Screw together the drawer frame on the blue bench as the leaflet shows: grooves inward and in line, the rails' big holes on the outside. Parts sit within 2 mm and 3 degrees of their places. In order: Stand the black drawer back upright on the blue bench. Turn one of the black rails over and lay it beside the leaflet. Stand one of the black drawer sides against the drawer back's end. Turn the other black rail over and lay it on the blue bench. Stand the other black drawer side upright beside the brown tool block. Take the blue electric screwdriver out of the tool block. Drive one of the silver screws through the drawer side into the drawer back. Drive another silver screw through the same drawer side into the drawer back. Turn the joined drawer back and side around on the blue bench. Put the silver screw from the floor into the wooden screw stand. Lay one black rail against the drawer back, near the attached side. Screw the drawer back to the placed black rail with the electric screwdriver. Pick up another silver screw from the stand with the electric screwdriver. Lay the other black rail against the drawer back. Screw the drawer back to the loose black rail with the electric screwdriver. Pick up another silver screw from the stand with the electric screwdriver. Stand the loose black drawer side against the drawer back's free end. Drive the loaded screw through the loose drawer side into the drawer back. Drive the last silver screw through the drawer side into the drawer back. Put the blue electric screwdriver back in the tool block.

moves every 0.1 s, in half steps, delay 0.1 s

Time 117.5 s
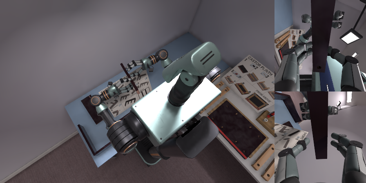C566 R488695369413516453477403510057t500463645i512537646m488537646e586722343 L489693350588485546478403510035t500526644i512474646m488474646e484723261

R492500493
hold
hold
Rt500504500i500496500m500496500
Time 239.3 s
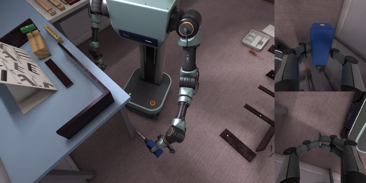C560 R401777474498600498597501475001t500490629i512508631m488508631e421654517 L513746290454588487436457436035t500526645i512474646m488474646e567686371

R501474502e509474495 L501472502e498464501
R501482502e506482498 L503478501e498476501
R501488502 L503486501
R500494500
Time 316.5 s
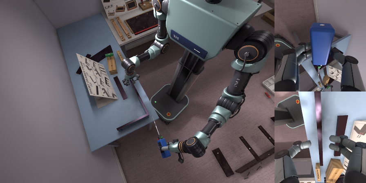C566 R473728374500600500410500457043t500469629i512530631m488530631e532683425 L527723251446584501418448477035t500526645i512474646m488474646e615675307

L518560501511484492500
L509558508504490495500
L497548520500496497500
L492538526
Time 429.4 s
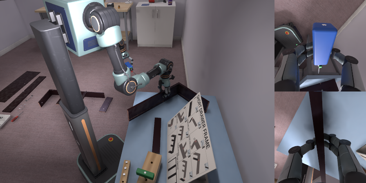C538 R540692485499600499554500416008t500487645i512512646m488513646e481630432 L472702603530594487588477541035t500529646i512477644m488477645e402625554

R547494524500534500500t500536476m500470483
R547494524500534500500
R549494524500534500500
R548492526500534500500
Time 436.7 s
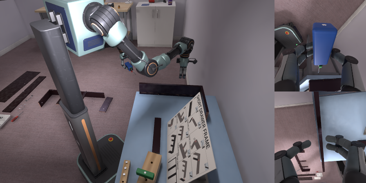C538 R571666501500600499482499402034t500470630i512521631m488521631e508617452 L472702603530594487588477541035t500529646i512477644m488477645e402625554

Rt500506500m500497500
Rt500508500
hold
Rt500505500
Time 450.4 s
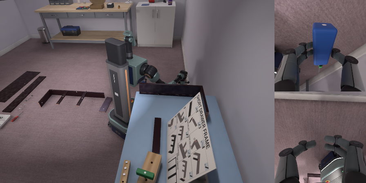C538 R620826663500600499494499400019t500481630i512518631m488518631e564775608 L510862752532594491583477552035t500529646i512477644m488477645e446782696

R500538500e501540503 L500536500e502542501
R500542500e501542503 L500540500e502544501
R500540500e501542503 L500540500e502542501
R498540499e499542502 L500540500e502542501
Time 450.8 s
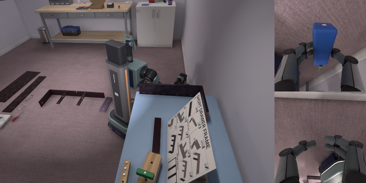C538 R620835663500600499494499400019t500481630i512518631m488518631e564784608 L510871752532594491583477552035t500529646i512477644m488477645e446791696

R498540499e500542500 L500538500e502542501
R498538499e502542501 L500534500e500544500
R500532500e502542501 L500530500e496546499
R501522498e504534501 L498522499e496538499
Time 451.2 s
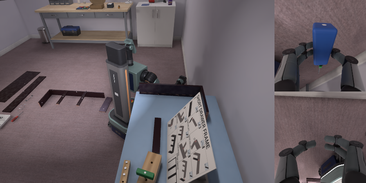C538 R620844663500600499494499400019t500481630i512518631m488518631e564793608 L510880752532594491583477552035t500529646i512477644m488477645e446800696

R501516498e502522501 L498514499e498524499
Re499510502 L498506499e502510501
R498504499
hold
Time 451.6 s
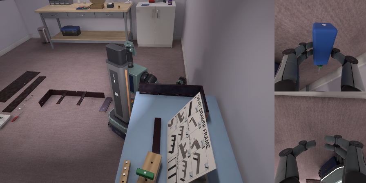C538 R620847663500600499494499400019t500481630i512518631m488518631e564798608 L509883752532594491583477552035t500529646i512477644m488477645e445806695

L501498498
hold
hold
R495504485500498500500
R488510470
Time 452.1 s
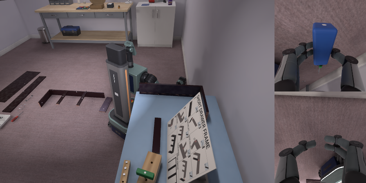C538 R620847663500600499494499400019t500481630i512518631m488518631e564798608 L510883752532594491583477552035t500529646i512477644m488477645e446806695

R480520446500496500500
R472528426500492500500
R467536409500490500500
R466536407502490501500
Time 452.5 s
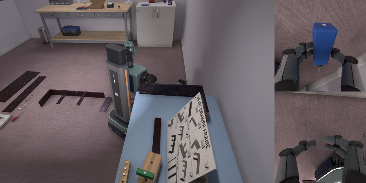C538 R616851652500600499497499400019t500481630i512518631m488518631e561803596 L510883752532594491583477552035t500529646i512477644m488477645e446806695

R462540401502490501500
R464538401500492500500
R463538403500492500500
R463538403500490500500
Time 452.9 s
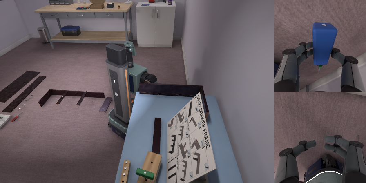C538 R609859632500600500504500400019t500481630i512518631m488518631e557804573 L510883752532594491583477552035t500529646i512477644m488477645e446806695

R464538401500490500500
R465536404500490500500
R464538401500490500500
R464538401500492500500
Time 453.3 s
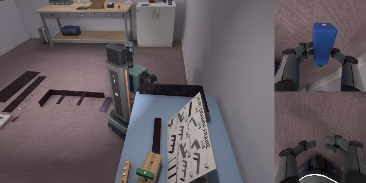C538 R601867612500600500511500401019t500481630i512518631m488518631e554797550 L510883752532594491583477552035t500529646i512477644m488477645e446806695

R464538401500492500500
R465536404500490500500
R465536404500490500500
R463538403500490500500
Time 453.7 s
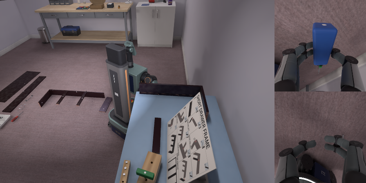C538 R594875592500600500518500402019t500481630i512518631m488518631e553783532 L510883752532594491583477552035t500529646i512477644m488477645e446806695

R463538403500490500500
R464538401500490500500
R465536404500492500500
R464538406500492500500
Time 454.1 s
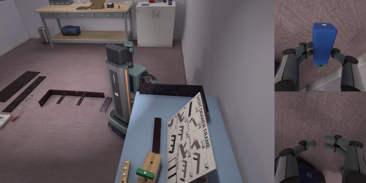C538 R586884572500600500525500403019t500481630i512518631m488518631e552772523 L510883752532594491583477552035t500529646i512477644m488477645e446806695

R471542423500492500500
R478550439500494500500
R486560463
R494566483
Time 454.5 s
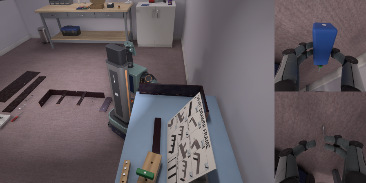C538 R580893555500600500530500405019t500481630i512518631m488518631e546772520 L510883752532594491583477552035t500529646i512477644m488477645e446806695

R497566497
R498562499
R499548502
R499530502
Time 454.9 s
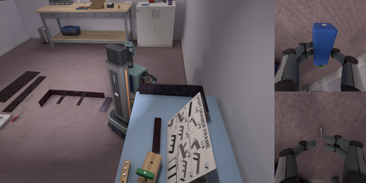C538 R579907553500600500530500405019t500481630i512518631m488518631e538785528 L510883752532594491583477552035t500529646i512477644m488477645e446806695

R499514502
hold
hold
hold
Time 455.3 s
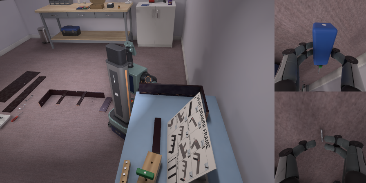C538 R579911553500600500530500405019t500481630i512518631m488518631e537789531 L510883752532594491583477552035t500529646i512477644m488477645e446805695

hold
hold
hold
R502498501
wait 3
R500504500500498500500
R501512498
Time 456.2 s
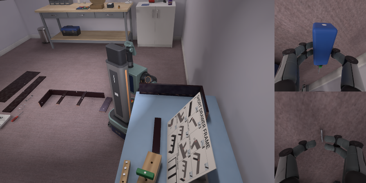C538 R579911553500600500530500405019t500481630i512518631m488518631e537789531 L510883752532594491583477552035t500529646i512477644m488477645e446806695

R501520496500498500500
R500528494500496500500
R501530496
R500530496500498500500
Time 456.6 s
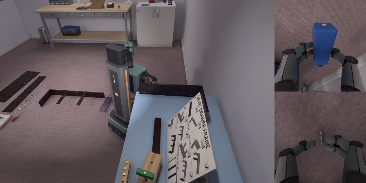C538 R580915553500600500532500405019t500481630i512518631m488518631e537792535 L510883752532594491583477552035t500529646i512477644m488477645e446806695

R501524496500498500500
R501520498
R500512500
R500506500
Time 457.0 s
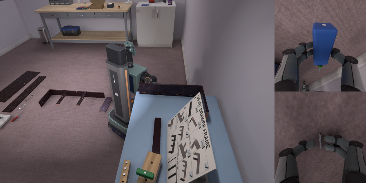C538 R580921552500600500534500406019t500481630i512518631m488518631e537796540 L510883752532594491583477552035t500529646i512477644m488477645e446806695

R500502500
hold
hold
hold
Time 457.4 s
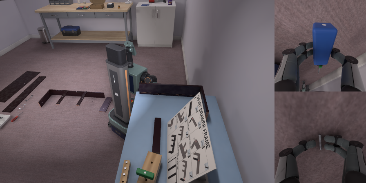C538 R580922552500600500534500406019t500481630i512518631m488518631e537797541 L510883752532594491583477552035t500529646i512477644m488477645e446806695

hold
R500500500
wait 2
R500500500
R500502500
hold
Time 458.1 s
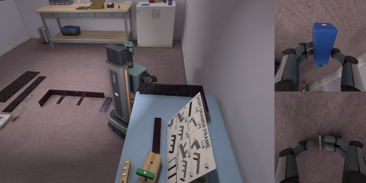C538 R580922552500600500534500406019t500481630i512518631m488518631e537798542 L510883752532594491583477552035t500529646i512477644m488477645e446806695

hold
R500500500
hold
hold
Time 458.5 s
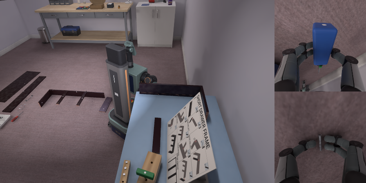C538 R580923552500600500534500406019t500481630i512518631m488518631e538798542 L510883752532594491583477552035t500529646i512477644m488477645e446806695

hold
hold
hold
R500500500
hold
R500502500
hold
R500500500
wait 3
Rt500505500i500495500m500495500
hold
Rt500505500i500495500m500495500
Rt500504500i500495500m500495500
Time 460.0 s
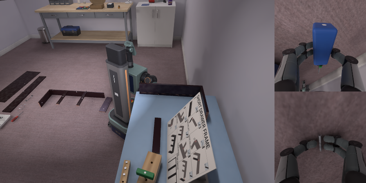C538 R580923552500600500534500406013t500484629i512515631m488515631e538798542 L510883752532594491583477552035t500529646i512477644m488477645e446806695

R499500502i500495500m500495500
Rt500503500i500495500m500495500
Rt500503500i500495500m500495500
Rt500504500i500495500m500495500
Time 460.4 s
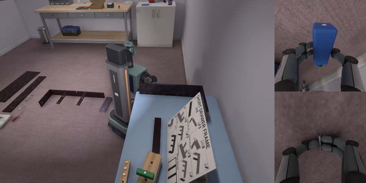C538 R580923552500600500534500406004t500488630i512510631m488510631e538798542 L510883752532594491583477552035t500529646i512477644m488477645e446806695

R500502500t500500499i500499500m500499500
Rt500501498i500499498m500499498
Rt500502498i500498498m500498498
R499500502t500503498
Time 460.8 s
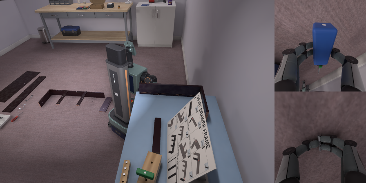C538 R580923552500600500534500406002t500488629i512508630m488508631e538798542 L510883752532594491583477552035t500529646i512477644m488477645e446805695

Rt500503499
hold
hold
R500500500
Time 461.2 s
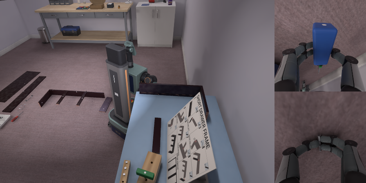C538 R580923552500600500534500406001t500489629i512508630m488508630e538798542 L510883752532594491583477552035t500529646i512477644m488477645e446806695

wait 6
R500492500
R500484500
R501480498
R501480498
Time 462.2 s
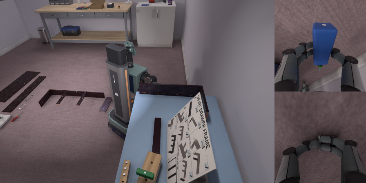C538 R580922552500600500534500406001t500489629i512508630m488508630e537797541 L510883752532594491583477552035t500529646i512477644m488477645e446806695

R500478500
R500474500
R500468500
R500462500
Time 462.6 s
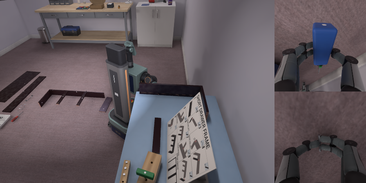C538 R580917552500600500534500406001t500489629i512508630m488508630e537794537 L510883752532594491583477552035t500529646i512477644m488477645e446806695

R501452498
R501446498
R500442500
R500440500
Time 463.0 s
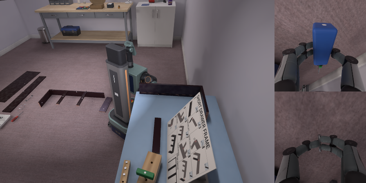C538 R580908552500600500534500406001t500489629i512508630m488508630e538786529 L510883752532594491583477552035t500529646i512477644m488477645e446805696

R500444500
R500452500
R498470499
hold
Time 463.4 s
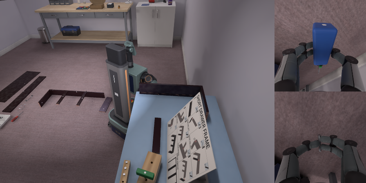C538 R580897552500600500534500406001t500489629i512508630m488508630e543775522 L510883752532594491583477552035t500529646i512477644m488477645e446805696

hold
hold
hold
R502500518504498500500 L509484503502500494500
R503500537509496499500 L521470508504500489500
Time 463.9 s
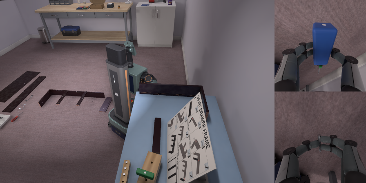C538 R580896552500600500534500406001t500489629i512508630m488508630e544773521 L510883752532594491583477552035t500529646i512477644m488477645e446805696

R506498566514492497500 L536446513507500481500
R507498586518490496500 L548430515509500476500
R511496602523488496500 L556414516510500472500
R512492611525486496500 L557404513510502467500
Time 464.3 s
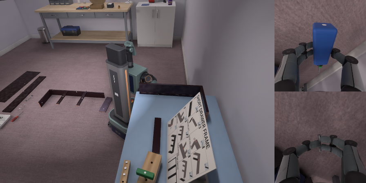C538 R581896564501600509538508408001t500489629i512508630m488508630e543777523 L517874754543590495579465550035t500529646i512477644m488477645e445806695

R512488613525486494500 L555398507510502467500
R511484609524486494500 L548400503509502469500
R513480609524486494500 L546396498509504469500
R513476609524486492500 L541396494509504469500
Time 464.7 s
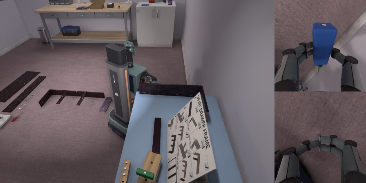C538 R583894588503596526548522415001t500489629i512508630m488508630e540785529 L529853756561579501570445546035t500529646i512477644m488477645e443807693

R512470611525486490500 L538392490512504468500
R513468605524488492500 L533394486511506470500
R514462605524486492500 L528390481509508469500
R514458605523486489500 L524390475509508469500
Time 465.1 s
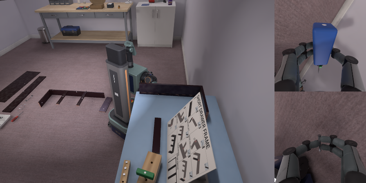C538 R586889610505590543557533425001t500489629i512508630m488508630e539793536 L537832754577564504558428539035t500529646i512477644m488477645e442808692

R513456603524486487500 L517394472508508471500
R512452600524488487500 L514394469508508471500
R513448598524488487500 L509394463508508471500
R512444596522486487500 L504396459508508473500
